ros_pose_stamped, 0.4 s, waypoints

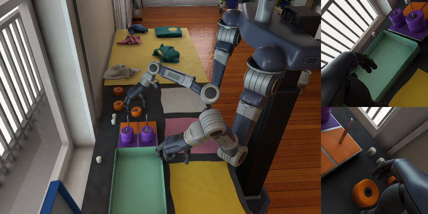R 550 -122 46, 0 0 -100, 96 29 0, 75, tips 15 1 124, 24 91 126, 6 92 125, -10 40 66, -21 39 60. L 398 339 153, 0 0 -100, -94 35 0, 75, tips 14 -2 124, 24 -91 126, 6 -92 125, -10 -40 66, -21 -39 60. Base. Camera 484 958 848, -5 -80 -60, -100 6 0
right_pose: {position: {x: 0.5497, y: -0.1221, z: 0.0455}, orientation: {x: 0.594, y: 0.804, z: -0.001, w: 0.001}}
right_gripper: {position: 0.0752}
right_thumb: {thumb_x: 0.0150, thumb_y: 0.0012, thumb_z: 0.1244}
right_index: {index_x: 0.0241, index_y: 0.0912, index_z: 0.1255}
right_middle: {middle_x: 0.0061, middle_y: 0.0917, middle_z: 0.1254}
right_ring: {ring_x: -0.0099, ring_y: 0.0400, ring_z: 0.0663}
right_little: {little_x: -0.0212, little_y: 0.0388, little_z: 0.0598}
left_pose: {position: {x: 0.3977, y: 0.3394, z: 0.1531}, orientation: {x: -0.572, y: 0.820, z: -0.002, w: 0.001}}
left_gripper: {position: 0.0745}
left_thumb: {thumb_x: 0.0144, thumb_y: -0.0019, thumb_z: 0.1242}
left_index: {index_x: 0.0238, index_y: -0.0913, index_z: 0.1255}
left_middle: {middle_x: 0.0063, middle_y: -0.0915, middle_z: 0.1254}
left_ring: {ring_x: -0.0098, ring_y: -0.0401, ring_z: 0.0662}
left_little: {little_x: -0.0214, little_y: -0.0388, little_z: 0.0596}
base: {forward: 0.0000, left: 0.0000, turn_left: 0.000}

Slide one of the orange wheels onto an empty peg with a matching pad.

right_pose: {position: {x: 0.5497, y: -0.1217, z: 0.0220}, orientation: {x: 0.589, y: 0.808, z: 0.000, w: -0.002}}
right_gripper: {position: 0.0756}
right_thumb: {thumb_x: 0.0152, thumb_y: 0.0010, thumb_z: 0.1243}
right_index: {index_x: 0.0240, index_y: 0.0914, index_z: 0.1255}
right_middle: {middle_x: 0.0060, middle_y: 0.0923, middle_z: 0.1253}
right_ring: {ring_x: -0.0099, ring_y: 0.0400, ring_z: 0.0659}
right_little: {little_x: -0.0219, little_y: 0.0398, little_z: 0.0589}
left_pose: {position: {x: 0.3982, y: 0.3390, z: 0.1529}, orientation: {x: -0.572, y: 0.820, z: -0.002, w: 0.001}}
left_gripper: {position: 0.0741}
left_thumb: {thumb_x: 0.0145, thumb_y: -0.0015, thumb_z: 0.1242}
left_index: {index_x: 0.0238, index_y: -0.0915, index_z: 0.1255}
left_middle: {middle_x: 0.0062, middle_y: -0.0917, middle_z: 0.1254}
left_ring: {ring_x: -0.0099, ring_y: -0.0401, ring_z: 0.0659}
left_little: {little_x: -0.0210, little_y: -0.0393, little_z: 0.0592}
base: {forward: -0.0002, left: 0.0000, turn_left: 0.000}
